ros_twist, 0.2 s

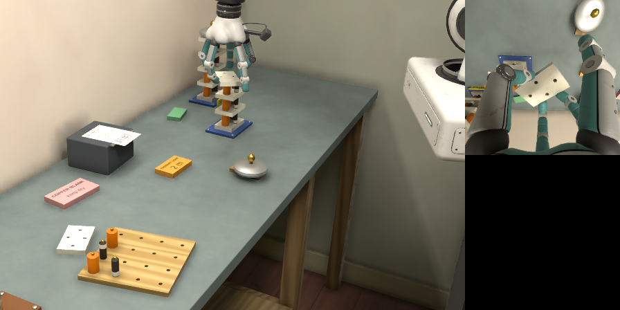R 543 -371 185, 0 0 -100, 96 29 0, 52, tips 0 -34 146, 89 -29 145, 19 28 146, -20 29 146, -89 -29 145. Camera 437 1116 673, 5 -90 -43, -100 -8 5

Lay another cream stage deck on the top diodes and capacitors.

twist: {linear: {x: -0.009, y: -0.131, z: 0.039}, angular: {x: 0.01, y: 0.00, z: -0.74}}
gripper: {position: 0.038}
thumb: {thumb_x: 0.000, thumb_y: 0.000, thumb_z: 0.000}
index: {index_x: 0.000, index_y: 0.000, index_z: 0.000}
middle: {middle_x: 0.000, middle_y: 0.000, middle_z: 0.000}
ring: {ring_x: 0.000, ring_y: 0.000, ring_z: 0.000}
little: {little_x: 0.000, little_y: 0.000, little_z: 0.000}
